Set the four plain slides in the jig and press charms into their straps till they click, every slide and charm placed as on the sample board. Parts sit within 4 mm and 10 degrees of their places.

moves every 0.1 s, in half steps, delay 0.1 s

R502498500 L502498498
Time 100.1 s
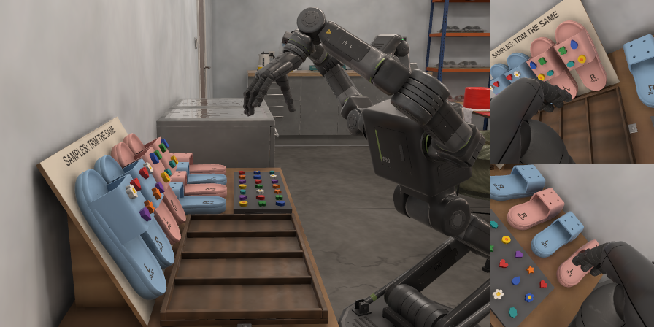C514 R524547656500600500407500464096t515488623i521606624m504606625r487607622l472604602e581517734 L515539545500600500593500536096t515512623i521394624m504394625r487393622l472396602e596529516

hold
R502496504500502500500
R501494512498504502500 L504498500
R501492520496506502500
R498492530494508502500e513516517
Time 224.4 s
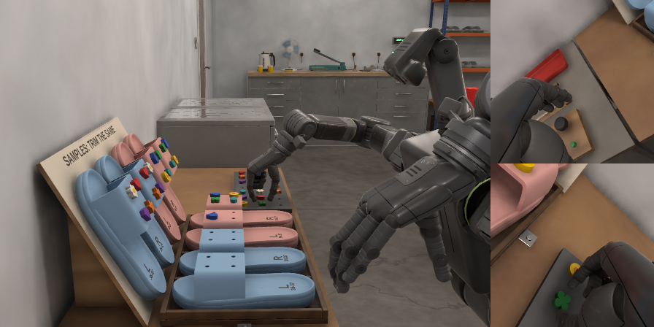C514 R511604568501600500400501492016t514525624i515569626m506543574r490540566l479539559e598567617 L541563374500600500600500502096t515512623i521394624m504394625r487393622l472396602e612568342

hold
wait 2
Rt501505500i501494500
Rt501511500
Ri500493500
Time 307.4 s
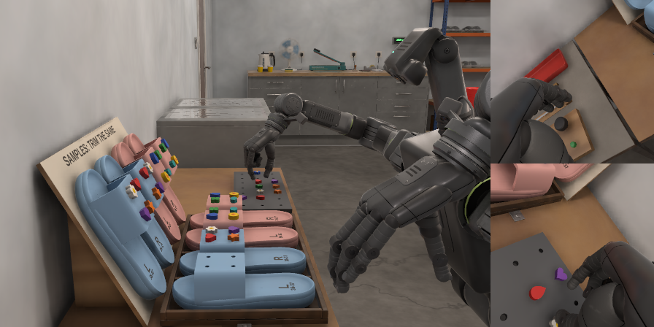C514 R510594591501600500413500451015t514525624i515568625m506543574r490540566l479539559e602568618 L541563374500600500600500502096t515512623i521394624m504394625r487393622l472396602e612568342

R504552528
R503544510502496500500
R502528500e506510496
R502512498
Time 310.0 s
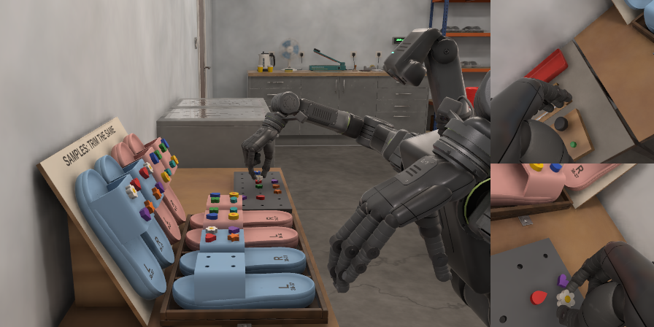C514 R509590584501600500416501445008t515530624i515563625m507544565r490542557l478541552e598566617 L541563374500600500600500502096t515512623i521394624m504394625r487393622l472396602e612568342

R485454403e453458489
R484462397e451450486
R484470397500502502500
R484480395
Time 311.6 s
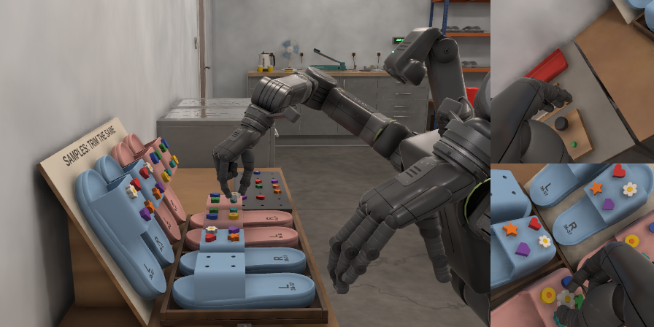C514 R494577495500600501415501447008t515530624i515563625m507544565r490542557l478541552e547529581 L541563373500600500600500502096t515512623i521394624m504394625r487393622l472396602e612568342

R484500395
R484502395
R484502397
R484504395498502502500e472498396
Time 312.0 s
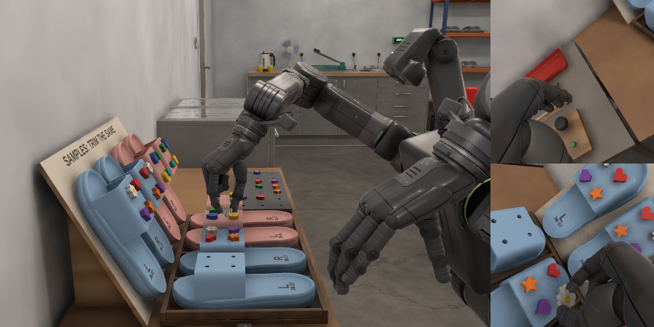C514 R490578473501600500415501447008t515530624i515563625m507544565r490542557l478541552e537526561 L541563373500600500600500502096t515512623i521394624m504394625r487393622l472396602e612568342

R484506397e478500392
R483506401e483508399
R485506405e487514401
R488506421
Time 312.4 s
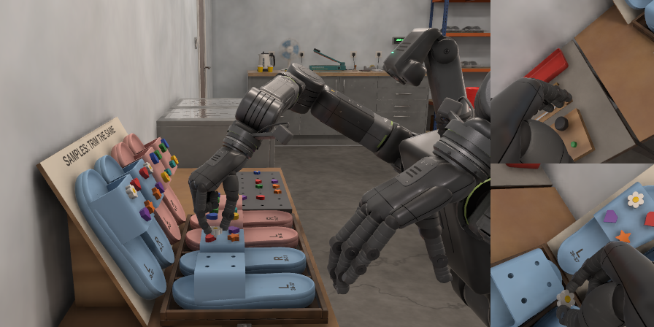C514 R486580450501600500415501448008t515530624i515563625m507544565r490542557l478541552e532527539 L541563373500600500600500502096t515512623i521394624m504394625r487393622l472396602e612568342

R492504445500500502500
R496502470e493520461
hold
hold
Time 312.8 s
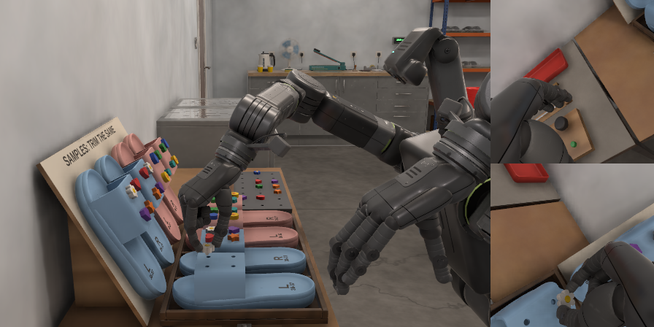C514 R484581437501600500415501448008t515530624i515563625m507544565r490542557l478541552e531530526 L541563373500600500600500502096t515512623i521394624m504394625r487393622l472396602e612568342

hold
hold
R502508502
R502518502500498500500e490520499
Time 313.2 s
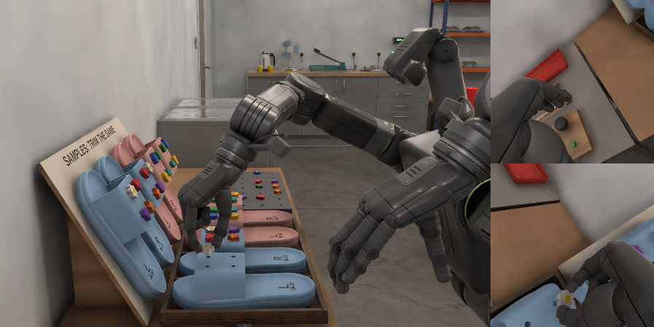C514 R484581437500600500415500448008t515530624i515563625m507544565r490542557l478541552e531530526 L541563374500600500600500502096t515512623i521394624m504394625r487393622l472396602e612568342

R502522502e486528499
R500518502e488526501
R502514500e490522499 Le506498502
R504514502t501508498i501494499r500501500e490524499
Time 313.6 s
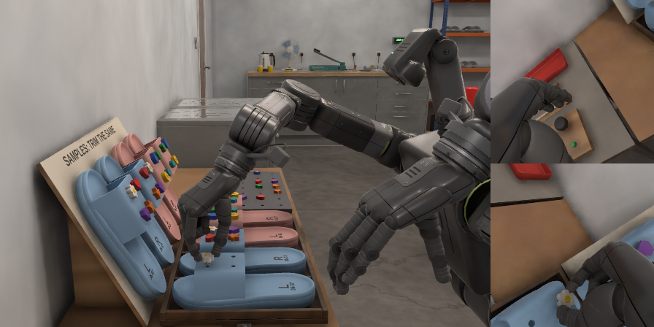C514 R484585437500600500415500447008t515530624i515563625m507544565r490542557l478541552e528535526 L541563373500600500600500502096t515512623i521394624m504394625r487393622l472396602e612568342

Re494516500
R502502502
hold
hold
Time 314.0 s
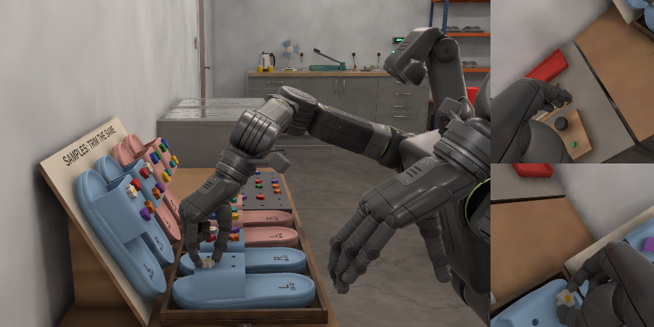C514 R484587437500600500415500447008t515531624i515564626m507544565r490542557l478541552e527538527 L541563374500600500600500502096t515512623i521394624m504394625r487393622l472396602e612567342

Rt501505499i501494499
Rt500502500i500498500
Rt500499500i500501500
Rt500499500i500501500
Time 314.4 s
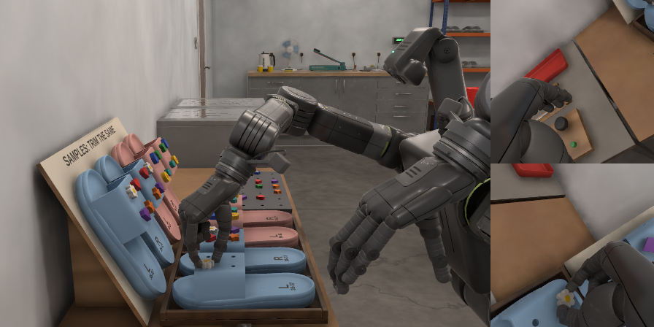C514 R484588437500600500415500447008t515531624i515564626m507544565r490542557l478541552e527538527 L541563374500600500600500502096t515512623i521394624m504394625r487393622l472396602e612567342

Rt500498500i500502500
Rt500498500i500503500
Rt500496500i500504500
Rm500500502r500500502l500499502
Rm500498504r500498503l500500503
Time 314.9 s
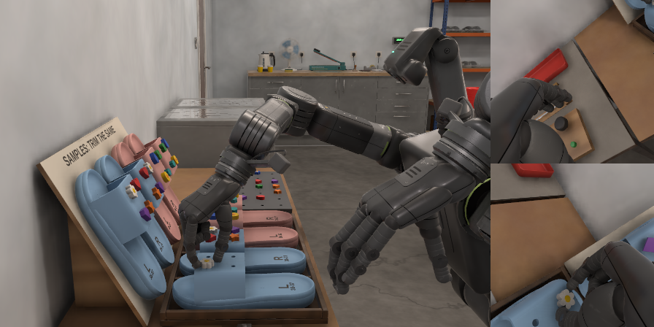C514 R484588437500600500415500447014t515527625i515568626m507544565r490542557l478541552e527538527 L541563373500600500600500502096t515512623i521394624m504394625r487393622l472396602e612567342

Ri500500499m500499507r500497504l500498505
Rr500499503l500500503
Rm500500502r500500502
Rm499500502r500500502l501500502
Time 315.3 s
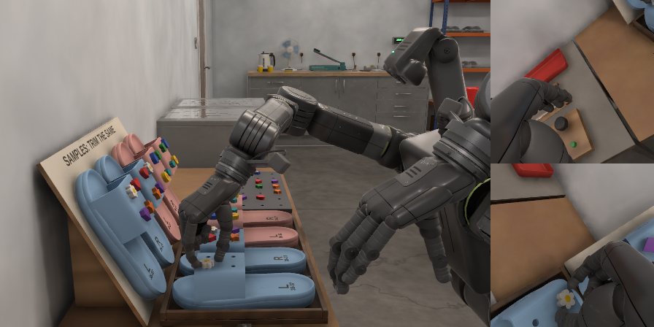C514 R484588437500600500415500447015t515525625i515569625m507543571r490540562l478540556e527538527 L541563373500600500600500502096t515512623i521394624m504394625r487393622l472396602e612567342

Rm499500502r500500502
Rr500500502
R502496502m500501502r500500502l500500501
R502494502r500500502l500499501
R502490502
R502486502r500500501e498506498
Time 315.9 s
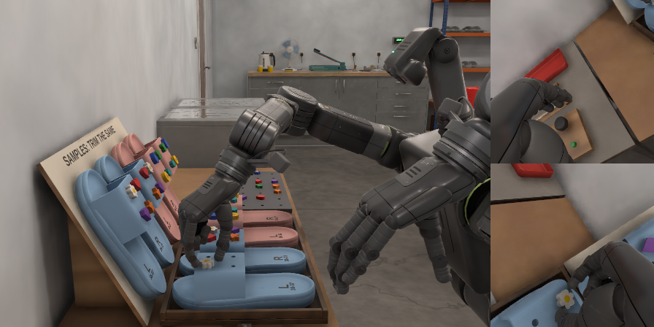C514 R484587437500600500415500447016t515525625i515569625m506544574r490540565l478539559e527538527 L541563374500600500600500502096t515512623i521394624m504394625r487393622l472396602e612567342

R506482504e498508504
R509482509e498504504
R519484513e501496514
R527494518
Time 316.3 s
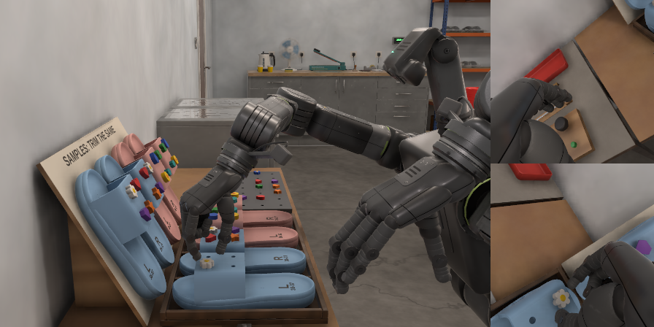C514 R485584437500600500415500447016t515525625i515569625m506544574r490540566l478539559e527538528 L541563374500600500600500502096t515512623i521394624m504394625r487393622l472396602e612567342

R523504516
R511512509
R504524504
R502530502
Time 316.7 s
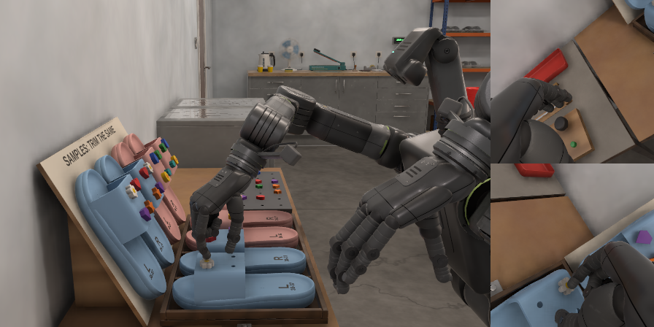C514 R489586440500600500415500447016t515525625i515569625m506544574r490540566l478539559e527538531 L541563374500600500600500502096t515512623i521394624m504394625r487393622l472396602e612568342

R504528502
hold
hold
Ri499501502
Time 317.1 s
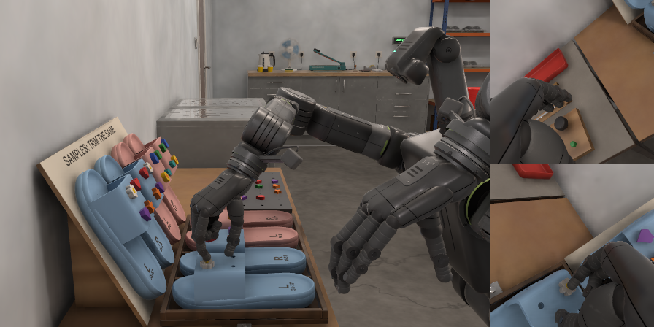C514 R488586440498600498415498447015t515525625i515567624m506544574r490540566l478539559e526539532 L541563374500600500600500502096t515512623i521394624m504394625r487393622l472396602e612567342

R506520502
R506506504i499502502
R504488506
R503464518i500502501
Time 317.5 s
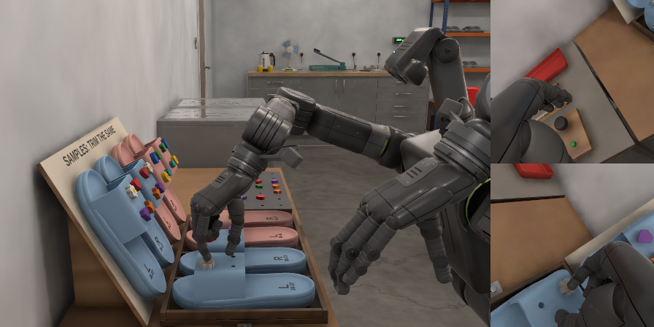C514 R489586440499600499415499447016t515525625i515568626m506544574r490540566l478539559e526539532 L541563373500600500600500502096t515512623i521394624m504394625r487393622l472396602e612568342

R507440537i500501500
R513450571500498500500i500499500e509476563
R517474601500496500500i500498499e513486595
R516492615e516500609
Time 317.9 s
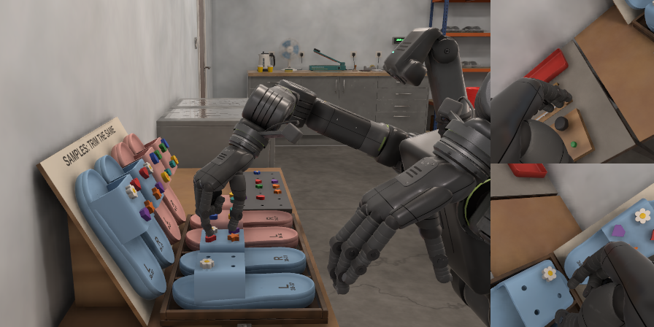C514 R490577450500600500416500446016t515525625i515569626m506544574r490540566l478539559e528535539 L541563373500600500600500502096t515512623i521394624m504394625r487393622l472396602e612568342

R514498615500496498500e520508606
R514500613500496498500e526514606
R516496611500496500500e533516601
R518498614e539520597
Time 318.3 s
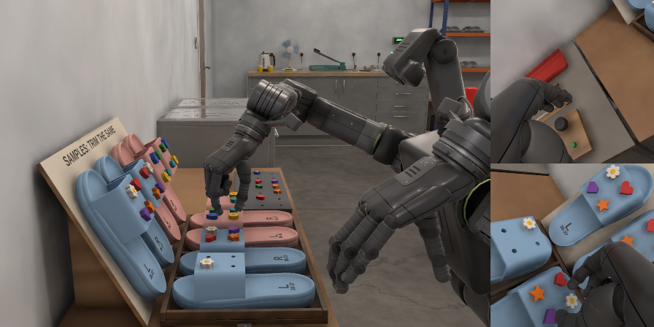C514 R492577474500600499417499444015t515525625i515568625m506544574r490540566l478539559e532536563 L540563374500600500600500502096t515512623i521394624m504394625r487393622l472396602e612568342

R516500615502498498500e545522592
R514500615502496498500e552524590
R514498613e558528586
R514498615500496500500e564530583
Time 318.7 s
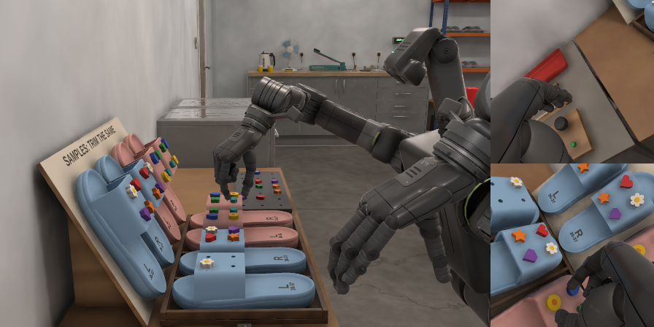C514 R495577498500600500418500442015t515525625i515568625m506544574r490540566l478539559e542541583 L541563374500600500600500502096t515512623i521394624m504394625r487393622l472396602e613568342

R516498613e567532575
R516498613e569532567
R516500615500498498500e570534561
R514500615500496498500e570534553
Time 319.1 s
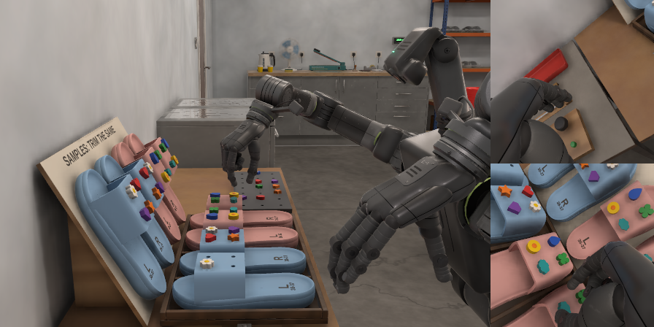C514 R498577522500600500419500441015t515525625i515568625m506544574r490540566l478539559e556547600 L541563374500600500600500502096t515512623i521394624m504394625r487393622l472396602e613568342

R514498613e571532545
R514498613500496500500e569528539
R516498615
R516500613
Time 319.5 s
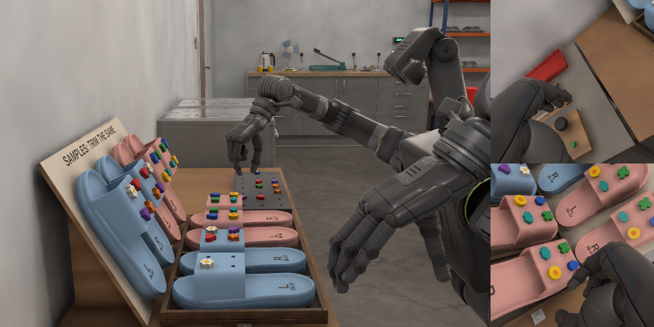C514 R501577546500600499421500439015t515525625i515568625m506544574r490540566l478539559e572554610 L541563374500600500600500502096t515512623i521394624m504394625r487393622l472396602e613568342

R516500613502498500500
R514502613502496500500
R514506611
R516512611500496498500
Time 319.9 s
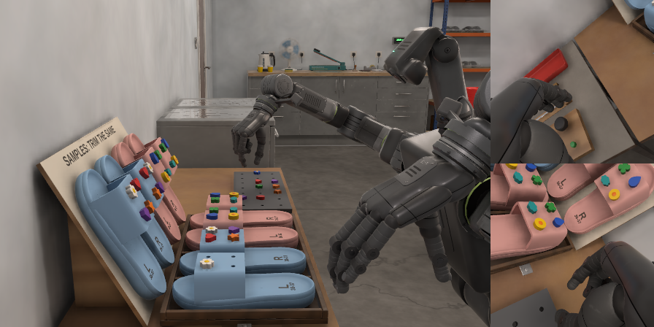C514 R503578570500600500422500437015t515525625i515568625m506544574r490540566l478539559e584560615 L541563374500600500600500502096t515512623i521394624m504394625r487393622l472396602e613568342

R516518611
R514526609500498500500
R514532607502498500500
R513538601502496500500
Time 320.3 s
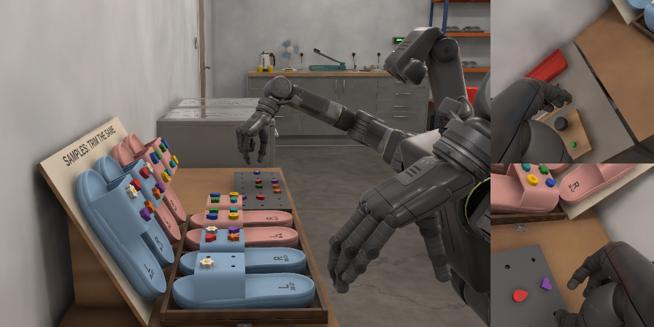C514 R506582594500600499423500436015t515525625i515568625m506544574r490540566l478539559e593563617 L541563374500600500600500502096t515512623i521394624m504394625r487393622l472396602e613568342

R513546601
R513550599500498500500
R513552593500498500500
R511554571502498500500
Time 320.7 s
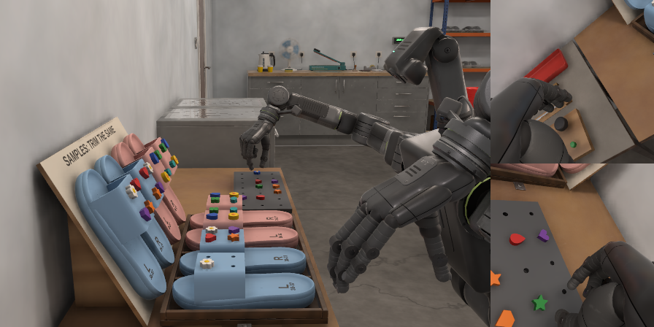C514 R508592615501600499425500434015t515525625i515568625m506544574r490540566l478539559e596565617 L541563374500600500600500502096t515512623i521394624m504394625r487393622l472396602e613568342

R509554547
R504546522
R502538506
R500522500
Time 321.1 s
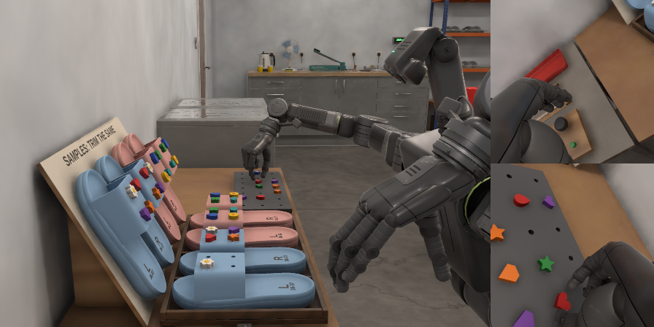C514 R510604624501600500425500434015t515525625i515568625m506544574r490540566l478539559e597566617 L541563374500600500600500502096t515512623i521394624m504394625r487393622l472396602e613568342

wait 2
Ri500501500
hold
Rt500506500i500495500
Rt500511500i501490500
Rt500505499i500496499m500500499
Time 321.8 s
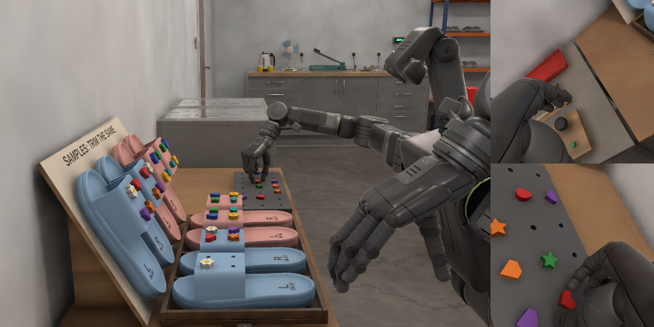C514 R509605624500600500425500434015t515526625i515568625m506544574r490540566l478539559e597566617 L541563374500600500600500502096t515512623i521394624m504394625r487393622l472396602e613567342

Rt501508498i501492498m500500497r500500497l501501498
hold
Rt501508498i501492498m500500497r500500497l501501497
Rt500506499i500495499m500500497r500500497
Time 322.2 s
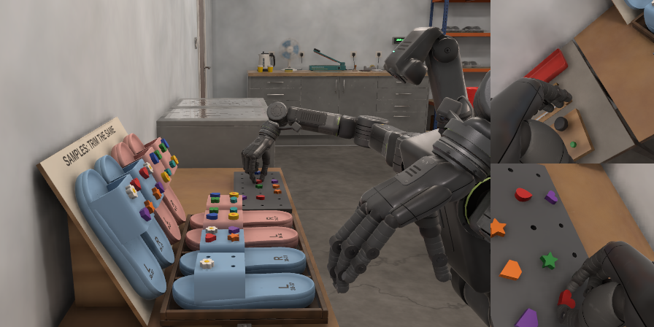C514 R509605624500600500425500434007t515531624i515563625m506544572r490540564l479540558e597566617 L541563374500600500600500502096t515512623i521394624m504394625r487393622l472396602e613568342

Rt500505499m500500497l500500498
Rm500500497r500501498l500500498
hold
hold
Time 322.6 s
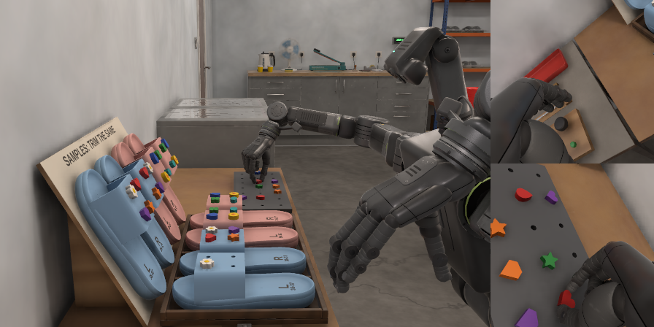C514 R509605624500600500425500434007t515531624i515563625m506544568r490541561l479540555e597566617 L541563374500600500600500502096t515512623i521394624m504394625r487393622l472396602e613567342

hold
hold
R500500496
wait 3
R502488500t501507499i501495499
R500476498t501507498i501494498m500500499r500501499
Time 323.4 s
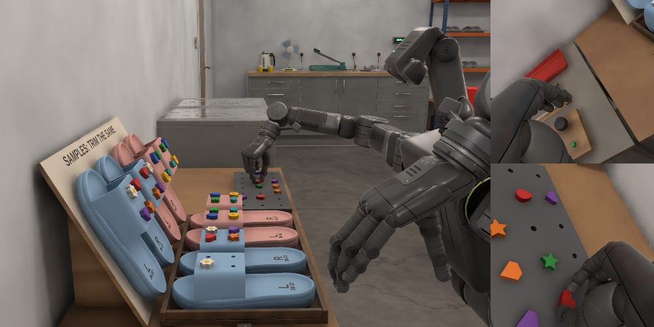C514 R509605623500600500425500434007t515531624i515563625m506544568r490541560l479540554e597566617 L541563374500600500600500502096t515512623i521394624m504394625r487393622l472396602e613567342

R499458488i501494499
R496448472t501505499i501495499
R492450441
R488458413t501504499m500500501
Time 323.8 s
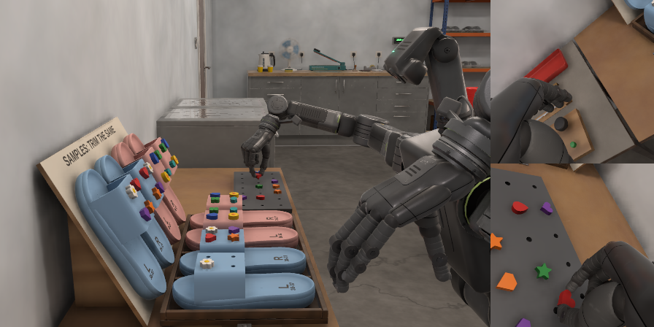C514 R509598621500600500425500434007t515532624i515563626m506544567r490542560l479540554e596566617 L541563374500600500600500502096t515512623i521394624m504394625r487393622l472396602e613568342

R487464399r500500501
R486464395
R484464393
R484464393
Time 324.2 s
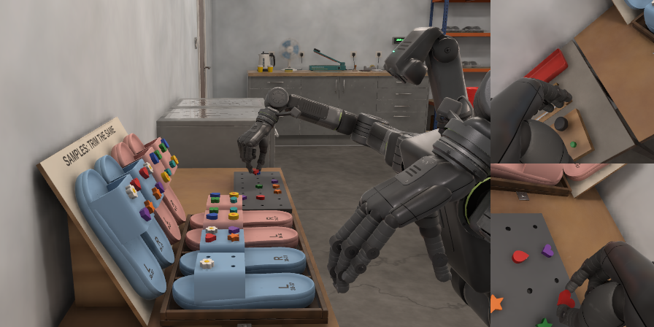C514 R506590601501600500425501434007t515531624i516563626m506544568r490542560l479540554e595565617 L541563374500600500600500502096t515512623i521394624m504394625r487393622l472396602e613567342

R486466395
R486468395
R486472393e454484493
R484474393e451480488
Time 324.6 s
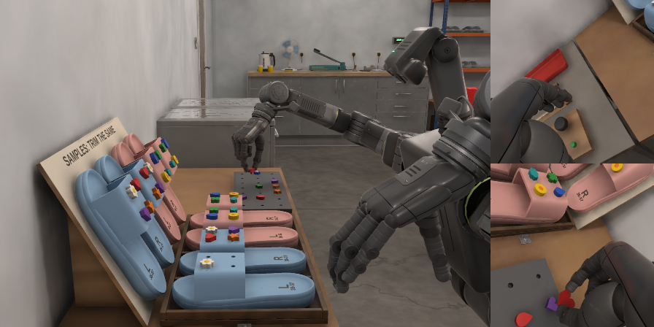C514 R503584578501600500425501434007t515531624i516563626m506544568r490542561l479540554e588564616 L541563374500600500600500502096t515512623i521394624m504394625r487393622l472396602e613567342

R484476391
R486482391
R486484391
R486488393
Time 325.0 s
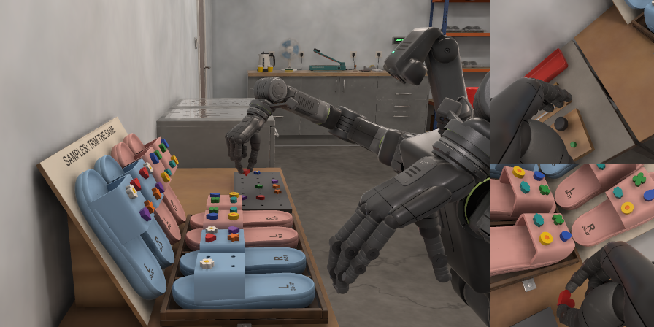C514 R499579555501600500425501434007t515531624i516563626m506544568r490542561l479540554e576559612 L541563374500600500600500502096t515512623i521394624m504394625r487393622l472396602e613568342

R484492391e432476465
R486494389e431476459
R486496389e429478453
R486498391e430478447
